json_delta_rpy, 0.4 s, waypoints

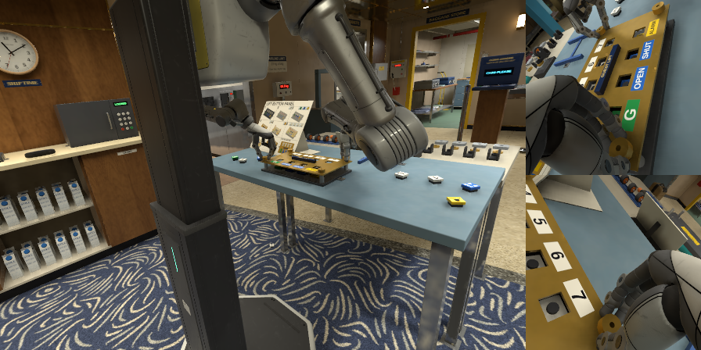R 499 -117 914, -1 1 -100, 84 55 -1, 16, tips 16 34 134, 26 65 135, 7 67 135, -11 46 60. L 340 177 916, 1 0 -100, -64 77 -1, 14, tips 16 -35 134, 27 -68 136, 6 -63 135, -11 -47 60. Base. Camera -352 -622 1196, 61 72 -33, 74 -66 -9

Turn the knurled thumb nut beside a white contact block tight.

{"right": {"position": {"x": 1.3, "y": 1.2, "z": -0.1}, "rotation": {"roll": -0.4, "pitch": -0.7, "yaw": -57.0}, "grip": 0.02, "thumb": {"thumb_x": 0.5, "thumb_y": 3.9, "thumb_z": -1.0}, "index": {"index_x": -0.5, "index_y": -1.0, "index_z": -0.5}, "middle": {"middle_x": 0.4, "middle_y": -2.0, "middle_z": -0.5}, "ring": {"ring_x": 0.1, "ring_y": -1.2, "ring_z": 1.2}}, "left": {"position": {"x": -1.5, "y": 1.3, "z": -2.0}, "rotation": {"roll": 0.0, "pitch": 0.2, "yaw": 0.2}, "grip": 0.01, "thumb": {"thumb_x": 1.9, "thumb_y": -29.8, "thumb_z": -12.3}, "index": {"index_x": -4.1, "index_y": 20.4, "index_z": -8.0}, "middle": {"middle_x": -0.4, "middle_y": 10.4, "middle_z": -4.7}, "ring": {"ring_x": 0.0, "ring_y": -0.1, "ring_z": 0.0}}, "base": {"forward": 0.0, "left": 0.2, "turn_left": 0.0}}
